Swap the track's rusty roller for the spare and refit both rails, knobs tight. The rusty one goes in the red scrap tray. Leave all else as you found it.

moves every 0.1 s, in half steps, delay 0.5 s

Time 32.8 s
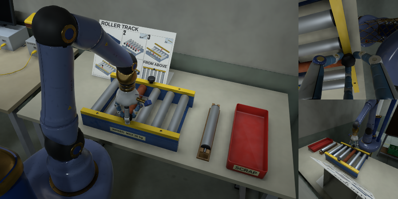C540 R482681436500600500417500444031t500477647i521511647m478513646e447565386

R500500500500614500500i504503499
R500500500500616500500i501502499m499500500
R500500500498616499500
R500500500498616499500
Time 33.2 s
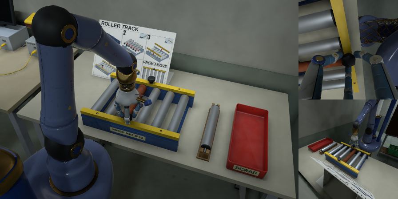C540 R482681436500600500405500469037t500474647i523512647m476514646e447565386

R500500500500614500500
R500498500500614500500
R500498500500614500500
R500500500498614499500
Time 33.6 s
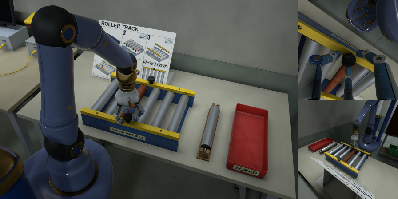C540 R482681436500600500413500549045t500470647i527515646m473516646e447565386

R500500500498616499500
R500500500500616500500
R500500500500614500500
R500500500500614500500
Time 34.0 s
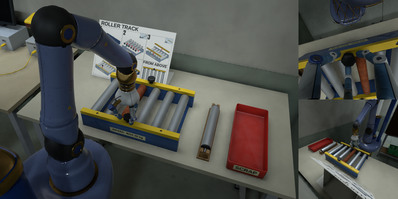C540 R482681436500600501477499597045t500470647i527516646m473515646e447565386

R500500500499614497500
R500500500499614497500
R500498500500614500500
R500498500500614500500
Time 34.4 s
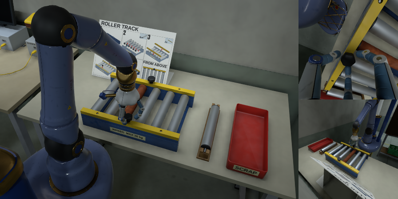C540 R482681436500600500557500583045t500470647i527516646m473515646e447565386

R500500500500616500500
R500500500501614498500
R501500498501616498500
R501500498500616500500
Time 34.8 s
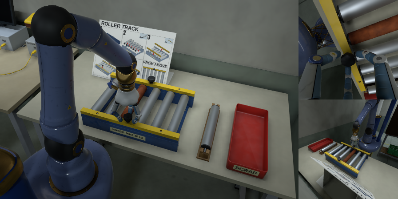C540 R482681436500600500599500515045t500470647i527516646m473515646e447565386

R500500500500614500500t500503500i498499500m502499500
R499500502498614499500t500506500i496498500m504498500
R500498500498610499500
R500498500500588500500t500506500i496498500m504498500
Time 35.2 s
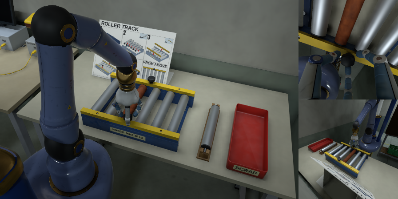C540 R482681436500600500577500436045t500470647i527516646m473515646e446565386

R500500500501560498500t500506500i496497500m504498500
R500500500500532500500t500501499m504498500
Rt500500499i496497500m500499500
R501500498t500505498i496498498m504497498
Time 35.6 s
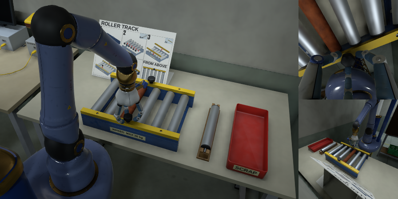C540 R482681436499600500506500400038t500475647i524514646m476514646e446565386

Rt500513496i489494495m511493495
R500500500500492500500t500518493i483490491m519489490
R500500500500454500500t500519492i481489490m520488489
R501500498500412500500
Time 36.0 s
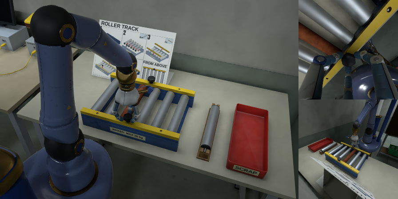C540 R481681436499600501478500402033t500476647i521512647m478513647e446565386

R501500498500390500500
R501500498500384500500
R501500498500384500500
R501500498500384500500
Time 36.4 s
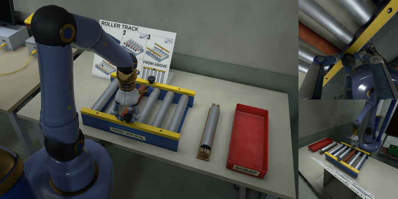C540 R482681436499600501491500400030t500478647i519512646m479512646e446565386

R501500498500384500500
R501500498499384502500
R503500499499384502500
R503500499500384500500
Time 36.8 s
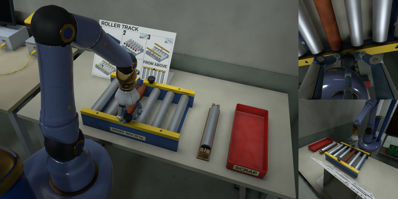C540 R481681436500600500573500432029t500478647i519512646m479511646e446565386

R503498499502384501500
R503500499502384501500
R504500499500384500500
R504498499500384500500i483488490m520490490
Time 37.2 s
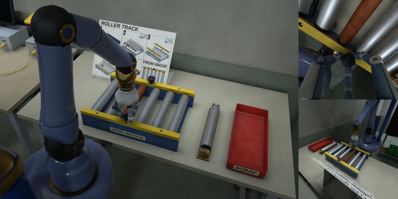C540 R481681436500600500600500497029t500478647i519512646m479511646e446565386

R504500501500384500500
R502500501500384500500
R502498501500384500500
R502500501502384501500
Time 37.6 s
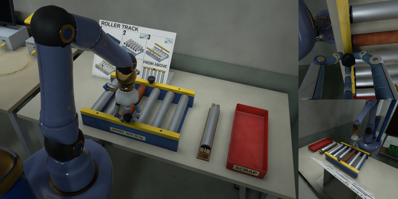C540 R481681436500600500569500572029t500478647i519512646m480512646e446565386

R501500503502386501500
R501498503500386500500
R501498503500386500500
R499498502500384500500i481488489m518488490
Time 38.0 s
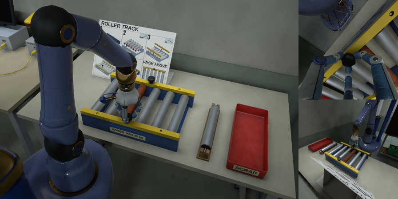C540 R481681436500600500483500598029t500478647i520511646m480512646e446565386

R500498500502384501500
R500496500502384501500
R500496500500384500500
R500496500500390500500
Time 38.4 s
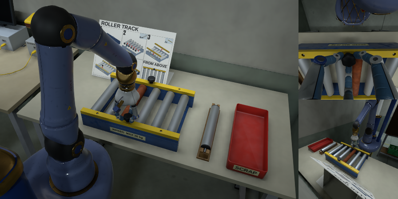C540 R482681436500600500416500554029t500478647i520511646m480512646e447565386

R500496500500412500500
R500498500500440500500
R500498500500468500500
hold
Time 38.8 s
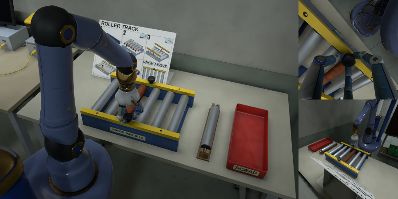C540 R482681436500600501401500484029t500478647i520511646m480512646e447565385

hold
hold
R498478499502502501500
R492458504505506497500
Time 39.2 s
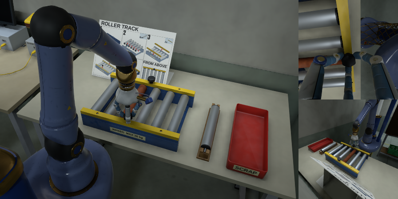C540 R482680436500600500420500440029t500478647i520511646m480512646e446565385

R466446514515512492500
R436448527527520488500
R414466534534526493500
R404484541534528499500
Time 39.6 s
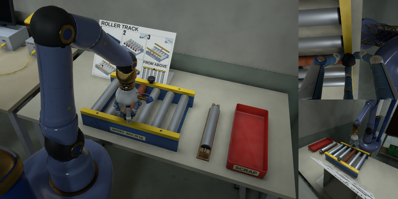C540 R481679436500600501420500441029t500478647i520511646m480512646e446565384

R400496546531528508500
R395500547526528515500
R398500546518528521500e489500502
R397504548509528524500e497498522
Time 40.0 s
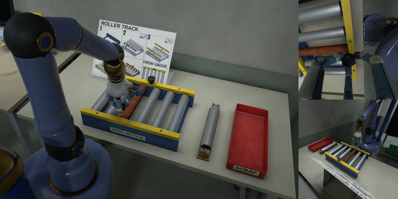C540 R470669441508598517413515453029t500478647i520511646m480512646e435564369

R399510548502526526500e509496541
R399518548498526525500
R402532547489526521500
R406548546482526517500
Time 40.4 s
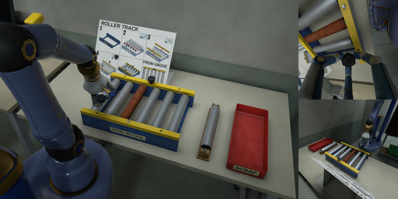C540 R446668452504594534403513477029t500478647i520511646m480512646e430565364

R418568542475524513500
R431582536470522507500
R451590526470520500500
R469590517474516495500t500517492i481489489m518487490
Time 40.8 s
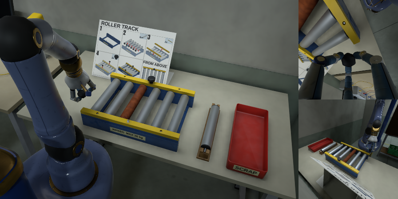C540 R426673461497596529400498496029t500478647i520511646m480512646e434564376

R484582509480512495500
R494566504486510497500
R500546500
R501530498498502499500
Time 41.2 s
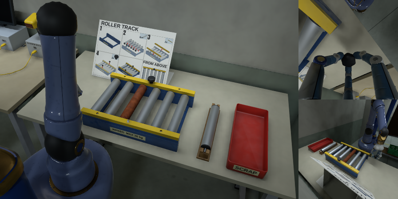C540 R414688467497599511401496511029t500478647i520511646m480512646e445571408

R501516498
R500504500
hold
hold
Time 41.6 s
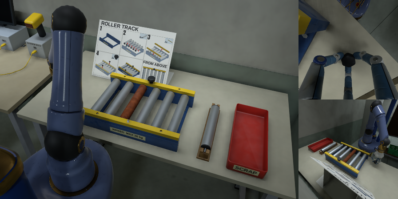C540 R412703468500600500402500518029t500478647i519512646m480512646e444580424

Rt500509497i490494496m510494496
R500500500t500501500i499500500m501500500
Rt500499500i501500500m499500500
Rt500498500i501501500m499500500
Rt500498500i501501500m498501500
Rt500498500i502501500m498501500
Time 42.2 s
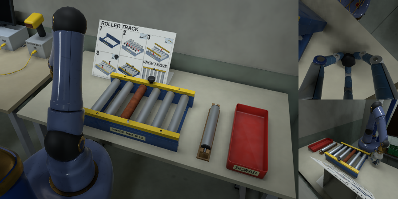C540 R412704468500600500402500518029t500478647i520512645m480512646e443580425

Rt500491499i507504500m493504500
Rt500493499m495503500
Ri504502500
hold
hold
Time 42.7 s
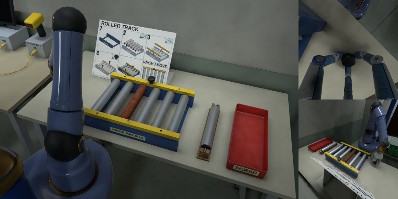C540 R412704468500600500402500518035t500475647i522513646m477513646e443580425

hold
R500476500
R502450501502502501500
R508422501513518504500
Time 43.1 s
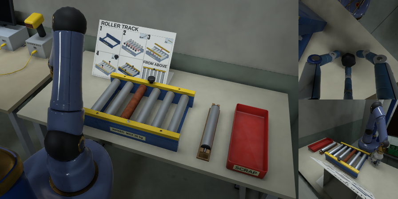C540 R412704468500600500402500518048t500468646i528516646m472516646e443580425

R518404502525538508500
R537400508532554513500
R557408517532562517500
R576426526532568519500
R590442533530574518500
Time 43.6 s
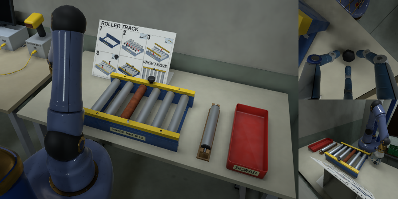C540 R412695468499600504403498523048t500468646i527516646m472516646e444575417

R600458536521578518500
R604472537513578519500
R609484541508580520500
R609492541506578521500
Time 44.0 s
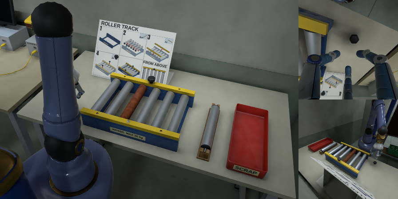C540 R423676472495596529422478559048t500468646i528516646m472516646e441566392

R609496541506580521500
R609500539505580523500
R609500541505580523500
R610500542505580523500
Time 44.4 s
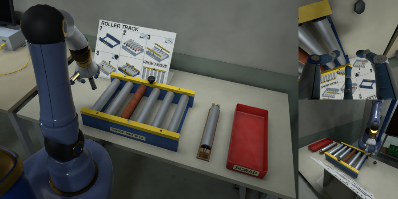C540 R444669480501591541469462587048t500468646i528516646m472516646e442565388

R610500542496580524500
R610502544487580527500
R607502545476578528500
R602504543467576529500
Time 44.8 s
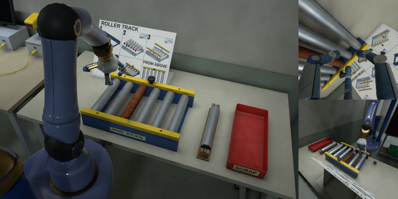C540 R470668490510591540535459584048t500468646i528516646m472516646e449567396

R585506535464564524500
R568512529468552519500
R542516519479534512500
R520520509490518505500
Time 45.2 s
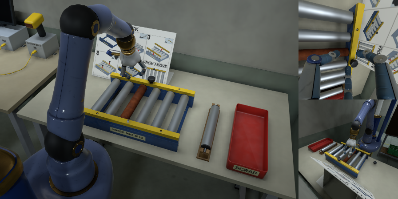C540 R490668497510596526578476558048t500468646i527516646m472516646e458575412

R506514502496506501500
hold
hold
hold
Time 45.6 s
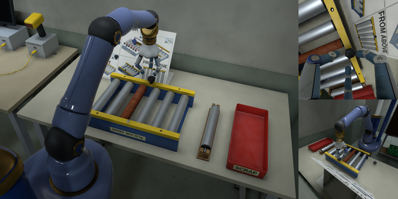C540 R505670503500600502596499527048t500468646i527516646m472516646e469592430

hold
R503512499
R503526497
R503536497
R501538498t500502500i499499500m502499500
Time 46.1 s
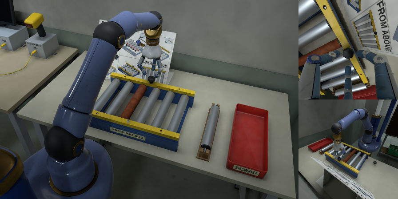C540 R505672503500600500597500524048t500468646i527516646m472516646e469594432

R501532498t500504500i497498500m504498500
R500522500
R500510500t500504500i497498500m504498500
Rt500504500i497498500m504498500
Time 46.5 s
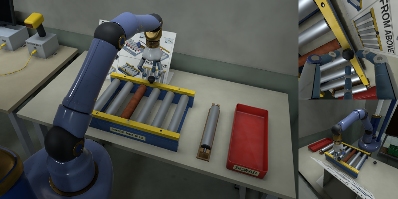C540 R506676502500600500597500524048t500468646i527516646m472516646e470595432

Rt500504500i497498500m504498500
Rt500504500i497498500m504498500
Rt500499500i497498500m504498500
R500498500500472500500i497498500m504498500
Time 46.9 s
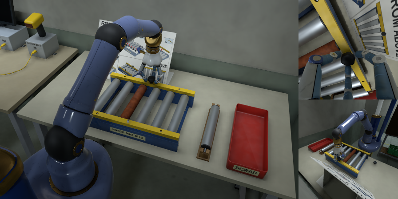C540 R506682502500600500597500524040t500472646i525514646m476514646e471596433

R500500500502432501500t500501500i499500500m501499500
R500500500501404503500t500515495i484491493m516491492
R500498500499394502500t500526488i471483481m530483480
R500498500500392500500t500532482i464477471m538480470
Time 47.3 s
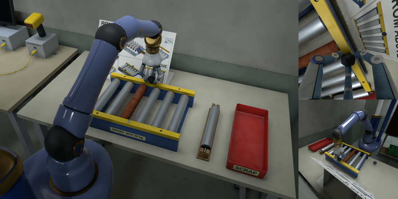C540 R506682502500600500597500524033t500475647i522512646m479512647e470596433

R500498500502392501500t500530482
R500498500502392501500
R500498500500394500500e525506487
R500498500500392500500
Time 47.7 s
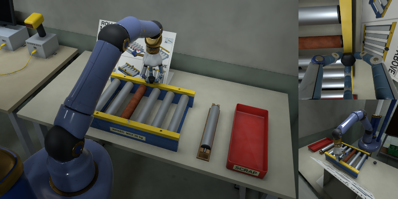C540 R506682502500600500559500581029t500477646i519513646m481510646e474596432

R500496500502392501500i466476472
R500496500502392501500
R500496500500392500500
R500496500500394500500
